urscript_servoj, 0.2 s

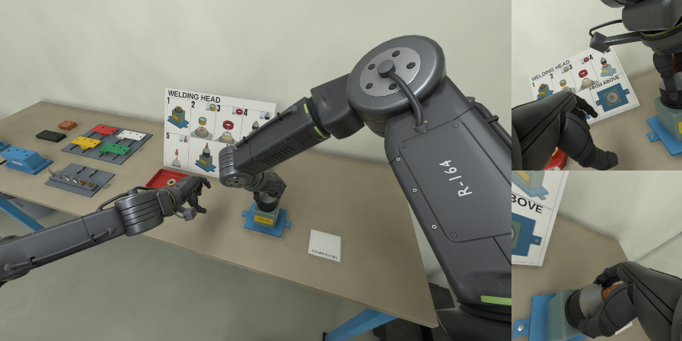R joints 112 3 -135 96 91 -78 152, 503 -81 123, 1 0 -100, 41 -91 0, 48, tips 11 9 104, 20 69 106, 4 69 106, -9 36 47, -18 35 43. L joints 58 54 -77 125 22 -51 80, 501 91 143, 20 -37 -91, -95 16 -28, 39, tips 13 -4 104, 13 -75 105, 6 -36 62, -8 -34 56, -18 -33 50. Torso joints 792. Base. Head -6 45. Camera 134 -8 604, 70 -7 -71, -11 -99 0
servoj([1.9581, 0.0565, -2.3518, 1.6827, 1.5856, -1.3672, 2.6456]) # right
rq_move(103) # right
set_thumb([0.011, 0.009, 0.104]) # right
set_index([0.020, 0.069, 0.106]) # right
set_middle([0.004, 0.069, 0.106]) # right
set_ring([-0.009, 0.036, 0.047]) # right
set_little([-0.018, 0.035, 0.043]) # right
servoj([1.0076, 0.9496, -1.3489, 2.1859, 0.3881, -0.8842, 1.3993]) # left
rq_move(132) # left
set_thumb([0.013, -0.004, 0.104]) # left
set_index([0.013, -0.075, 0.105]) # left
set_middle([0.006, -0.036, 0.062]) # left
set_ring([-0.008, -0.034, 0.056]) # left
set_little([-0.018, -0.033, 0.050]) # left
set_torso([0.792])
set_base([0.000, 0.000, 0.0000])
set_head([-0.1053, 0.7866])

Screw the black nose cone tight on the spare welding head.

servoj([1.9758, 0.0657, -2.3579, 1.7260, 1.5405, -1.3341, 2.6035]) # right
rq_move(93) # right
set_thumb([0.011, 0.007, 0.104]) # right
set_index([0.020, 0.071, 0.105]) # right
set_middle([0.004, 0.071, 0.106]) # right
set_ring([-0.009, 0.035, 0.047]) # right
servoj([1.0091, 0.9502, -1.3484, 2.1882, 0.3897, -0.8859, 1.3993]) # left
set_ring([-0.008, -0.034, 0.055]) # left
set_little([-0.018, -0.033, 0.049]) # left
set_base([0.000, 0.000, 0.0003])
